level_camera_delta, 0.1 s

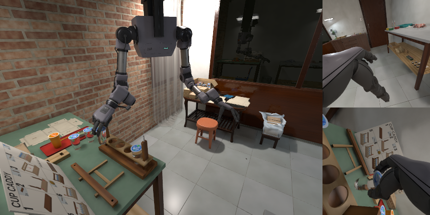R -330 414 654, -43 90 1, -24 -11 -97, 49, tips 15 14 124, 23 77 125, 5 78 125, -12 42 56, -28 39 52. L 441 505 889, -5 87 -49, -84 23 49, 96, tips 15 12 123, 26 -105 124, 5 -106 125, -16 -106 122, -40 -102 103. Base. Camera 1380, -1 40 91, 100 3 0

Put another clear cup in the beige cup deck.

R526498532500507500485t501512498i499494499m500494498r500501499l500501499 L499500500500500500500 B500500500
